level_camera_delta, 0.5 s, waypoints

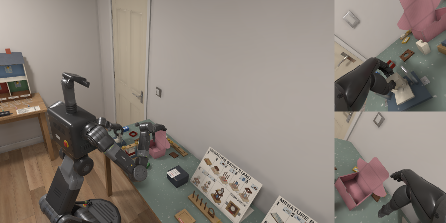R 4 906 1309, 25 94 24, 45 -33 83, 96, tips 15 -12 123, 21 106 124, 4 106 125, -13 107 122, -28 104 102. L -338 1091 1538, 21 97 14, -78 26 -57, 12, tips 15 -33 124, 24 -59 125, 6 -60 124, -10 -43 56, -22 -42 51. Base. Camera 1167, 4 47 88, 100 -8 0

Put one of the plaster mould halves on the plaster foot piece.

R500500500t500500500i500500500m500500500r500500500l500500500 L500504501498500501488t501487496i499506498m500504498r500500500l500500500 B500500500
